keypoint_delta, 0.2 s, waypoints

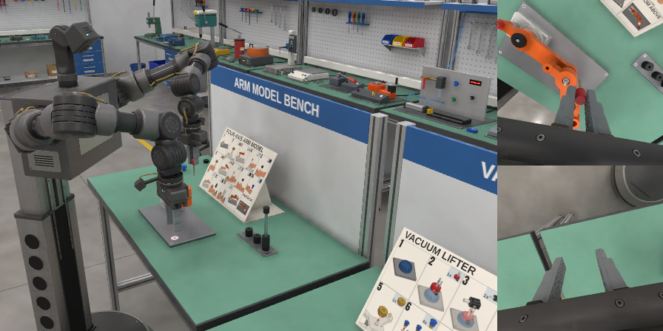R -216 658 1252, 0 100 -1, -51 0 86, 44. L -208 642 1719, 0 100 0, 83 0 -55, 15. Base. Camera 907, 0 36 93, 100 0 0

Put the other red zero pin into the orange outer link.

R499500499500500500500500500 L499500499489499508513499492 B500500534
